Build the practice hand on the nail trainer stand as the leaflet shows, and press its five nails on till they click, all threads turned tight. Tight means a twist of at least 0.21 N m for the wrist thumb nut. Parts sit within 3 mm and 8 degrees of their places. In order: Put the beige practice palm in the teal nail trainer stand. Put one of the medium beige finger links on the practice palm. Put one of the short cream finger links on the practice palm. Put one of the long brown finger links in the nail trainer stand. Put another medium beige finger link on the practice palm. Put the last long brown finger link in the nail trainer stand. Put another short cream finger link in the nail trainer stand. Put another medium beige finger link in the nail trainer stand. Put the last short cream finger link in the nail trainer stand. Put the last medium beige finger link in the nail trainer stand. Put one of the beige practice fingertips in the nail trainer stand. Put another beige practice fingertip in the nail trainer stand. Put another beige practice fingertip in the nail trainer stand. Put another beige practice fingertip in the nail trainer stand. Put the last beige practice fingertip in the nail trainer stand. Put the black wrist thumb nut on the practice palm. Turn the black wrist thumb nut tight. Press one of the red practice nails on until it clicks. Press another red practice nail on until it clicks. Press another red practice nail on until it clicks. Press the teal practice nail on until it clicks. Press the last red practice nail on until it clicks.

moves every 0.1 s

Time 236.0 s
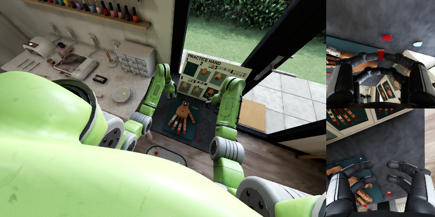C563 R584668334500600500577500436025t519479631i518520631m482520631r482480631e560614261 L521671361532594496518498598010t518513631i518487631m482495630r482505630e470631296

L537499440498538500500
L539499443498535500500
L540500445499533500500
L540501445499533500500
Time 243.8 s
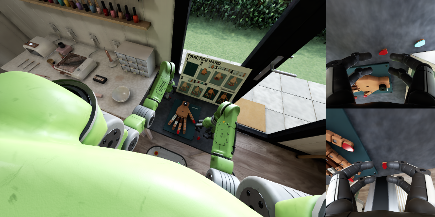C563 R561677294478596484577507436025t519479631i518520631m482520631r482480631e550617231 L512678371510599493552501585036t518526631i518474631m482474631r482526631e475626306

R485512472496499505500 L507506560505471508500
R491512483 L512506550504475507500
R496507492498500502500 L512507534504482505500
L509507520503488503500
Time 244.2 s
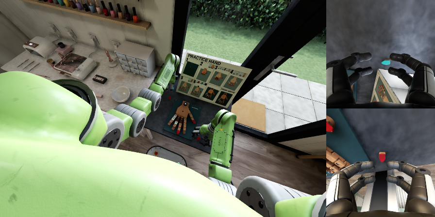C563 R556681286474594480577508437025t519479631i518520631m482520631r482480631e548618225 L515681392501600498520502598036t518526631i518474631m482474631r482526631e483615322

L504506508
hold
hold
R499500499
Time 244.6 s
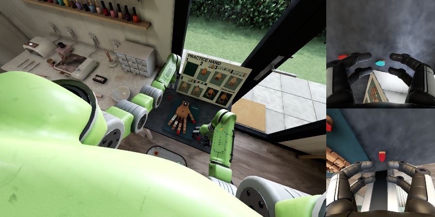C563 R557681286473594480577508437025t519479631i518520631m482520631r482480631e548618225 L516682394500600500515500599036t518526631i518474631m482474631r482526631e484613324

R500501499
R500509499
R500516498t500504500i500497500m500497500r500503500
R500518498t500506500i500495500m500494500r500505500
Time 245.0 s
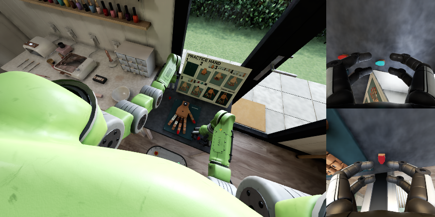C563 R556684285473594480577508437024t519480631i518520631m482520631r482480631e548619225 L516683394500600500515500599036t518526631i518474631m482474631r482526631e484613324

R500514498501500500500i500495500r500505500
R500508499t500504500i500495500m500494500r500505500
Ri500495500m500494500r500505500
Rt500498500i500499500m500494500r500505500
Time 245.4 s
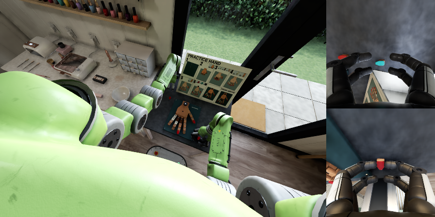C563 R557688285473594480577509437013t519485631i518515631m482513631r482486631e548621225 L516683394500600500515500599036t518526631i518474631m482474631r482526631e484613324

Ri500500499m500494499r500505500
Rm500494499r500505500
Rm500495500r500505500
Rr500505500
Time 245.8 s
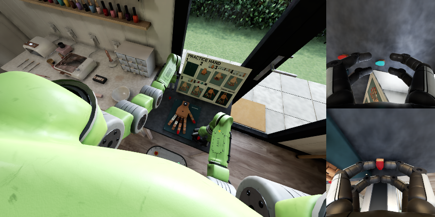C563 R557688285473594480577509437015t519483631i518515630m482506631r482492631e548621225 L516683394500600500515500599036t518526631i518474631m482474631r482526631e484613324

Rt500505498i500495498m500497498r500504497
Rt500504499i500498500m500498499r500503499
Rt500502500i500499500
Rt500504498i500495497m500494496r500507496
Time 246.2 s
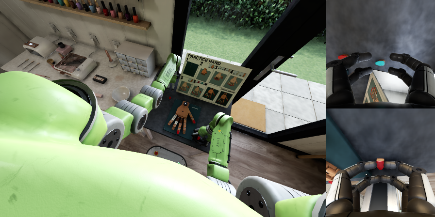C563 R557688285473594480577509437013t519485631i518514631m482506631r482493631e548621225 L516683394500600500515500599036t518526631i518474631m482474631r482526631e484613324

Rt500507496i500490494m500489493r500511493
R499498499t500508495i500487493m500487491r500513491
R499488499m500487492
R497478500500498500500r500513492
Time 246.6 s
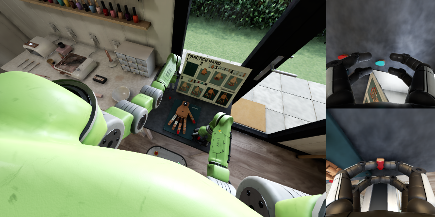C563 R556686285473594480577509437011t519487630i518514630m482505630r482494630e548620225 L516683394500600500515500599036t518526631i518474631m482474631r482526631e484613324

R488472502500492500500t499507497
R476472505500484500500
R463480510500476501500
R456490513500472501500
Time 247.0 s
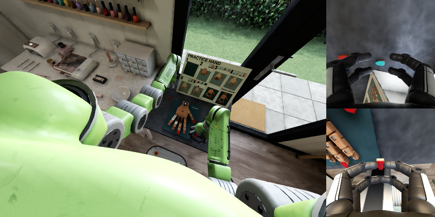C563 R548676288478594476588509454011t518487630i518513630m482505630r482494630e549615227 L516683395500600500515500599036t518526631i518474631m482474631r482526631e484613324

R458498512500473501500
R466503509500478501500
R480510505500487501500
R492514502500495501500
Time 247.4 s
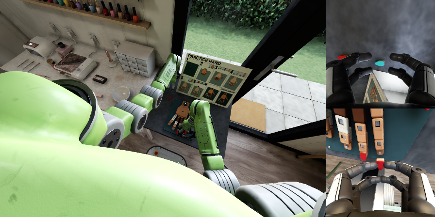C563 R535677291486594469598509483011t518487630i518513630m482505630r482494630e549615233 L516683394500600500515500599036t518526631i518474631m482474631r482526631e484613324

R498510499
R500503499
hold
Ri499487492
